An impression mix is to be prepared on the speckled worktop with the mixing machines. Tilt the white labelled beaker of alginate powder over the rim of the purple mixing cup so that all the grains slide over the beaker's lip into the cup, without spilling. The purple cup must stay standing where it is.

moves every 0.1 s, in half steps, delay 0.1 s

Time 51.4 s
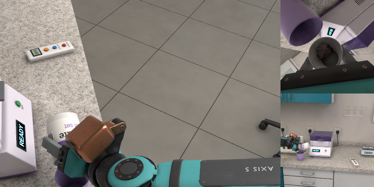C543 R469648369435532569426451454070

R506486490528500512500
R504486489527500509500
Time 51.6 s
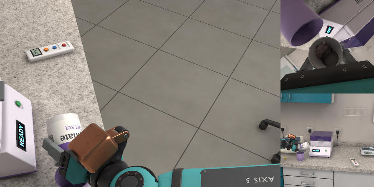C543 R470647368435524572428452450070

R505488487527500509500
R505488487529500510500
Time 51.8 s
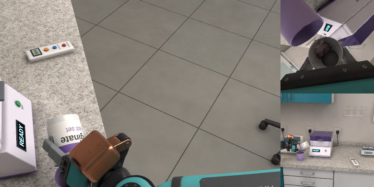C543 R470646367434517573429455446070

R505488487528500512500
R507490488528500512500
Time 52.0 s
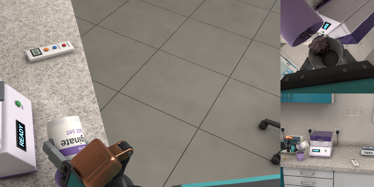C543 R470646366434508574430458442070

R506490485528500512500
R506490485529500510500
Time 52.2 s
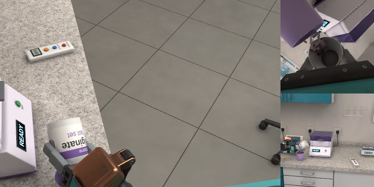C543 R471645365434500575431460439070

R507488483531500511500
R507484483532500512500
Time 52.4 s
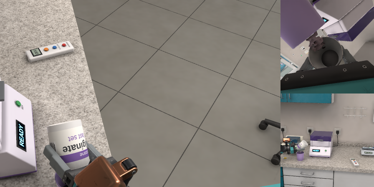C543 R471644363434492574432464436070

R508476482534500513500
R509470480534500513500
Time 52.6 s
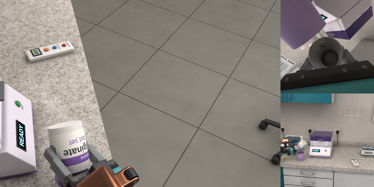C543 R471643362434482573434468432070

R509466480534500513500
R509464480534500513500
